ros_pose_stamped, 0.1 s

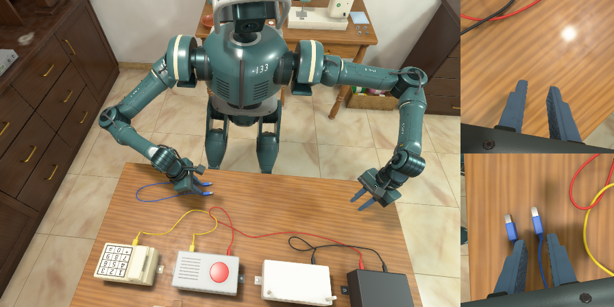R 401 -134 65, -6 36 -93, 98 19 0, 24. L 421 414 90, 20 -31 -93, -82 -57 1, 24. Base. Camera 790 42 888, -55 -8 -83, -10 99 -2
right_pose: {position: {x: 0.4010, y: -0.1336, z: 0.0651}, orientation: {x: -0.626, y: -0.758, z: -0.119, w: 0.140}}
right_gripper: {position: 0.0237}
left_pose: {position: {x: 0.4207, y: 0.4138, z: 0.0901}, orientation: {x: 0.870, y: -0.456, z: 0.162, w: 0.090}}
left_gripper: {position: 0.0237}
base: {forward: 0.0000, left: 0.0000, turn_left: 0.000}

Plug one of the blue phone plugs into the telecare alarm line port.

right_pose: {position: {x: 0.4003, y: -0.1282, z: 0.0616}, orientation: {x: -0.627, y: -0.757, z: -0.119, w: 0.140}}
base: {forward: 0.0001, left: 0.0000, turn_left: 0.000}
